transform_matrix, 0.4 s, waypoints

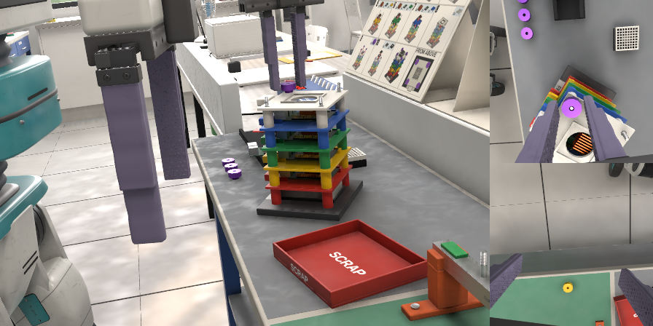R 403 -429 208, 0 0 -100, 0 100 0, 128. L 519 99 194, 0 0 -100, 95 30 0, 33. Base. Camera 510 -901 379, -7 95 -30, 99 4 -11
right matrix: -1.000 0.001 0.001 0.403 0.001 1.000 0.000 -0.429 -0.001 0.000 -1.000 0.208; gripper: 0.128
left matrix: -0.298 0.954 -0.001 0.519 0.954 0.298 0.001 0.099 0.001 -0.001 -1.000 0.194; gripper: 0.033
base: 0.000 0.000 0.000

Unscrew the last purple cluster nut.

right matrix: -1.000 0.001 0.000 0.403 0.001 1.000 0.000 -0.429 0.000 0.000 -1.000 0.208
left matrix: 0.592 0.806 -0.001 0.519 0.806 -0.592 0.001 0.100 0.000 -0.001 -1.000 0.194
